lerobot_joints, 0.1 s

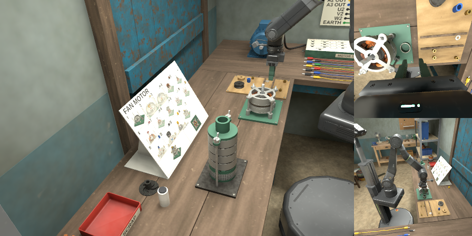R joints -18 29 108 1 44 -5, 435 57 132, -1 1 -100, 38 -92 -1, 31. Torso joints 470. Base. Camera -145 1156 726, 63 -54 -56, -69 -72 -9
{"j1.pos": -18.2, "j2.pos": 28.7, "j3.pos": 107.8, "j4.pos": 0.6, "j5.pos": 43.7, "j6.pos": -4.5, "grip.pos": 28, "t1.pos": 470.0, "forward.pos": 0.0, "left.pos": 0.0, "turn_left.pos": 0.0}

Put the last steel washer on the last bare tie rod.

{"j1.pos": -10.9, "j2.pos": 32.9, "j3.pos": 104.6, "j4.pos": -0.1, "j5.pos": 42.5, "j6.pos": -11.4, "grip.pos": 28, "t1.pos": 470.0, "forward.pos": -0.1, "left.pos": 0.1, "turn_left.pos": 0.0}
